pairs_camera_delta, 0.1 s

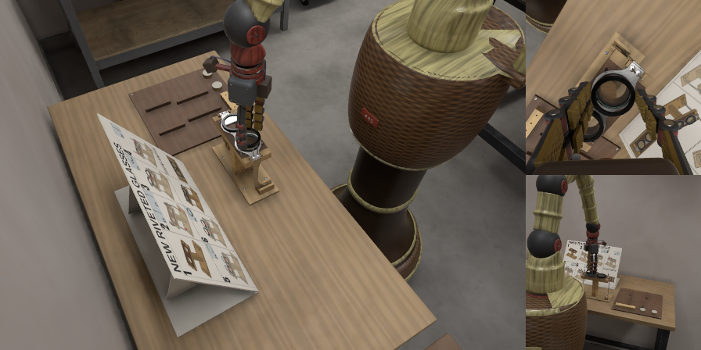R -34 -99 920, -2 60 80, -33 75 -57, 57. Base. Camera 858, 1 -60 -80

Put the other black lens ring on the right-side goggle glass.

position x=-1 y=+3 z=+4 rotation rx=+0.0 ry=+0.1 rz=+0.0 grip=-8 | base forward=+0 left=+0 turn_left=+0.0
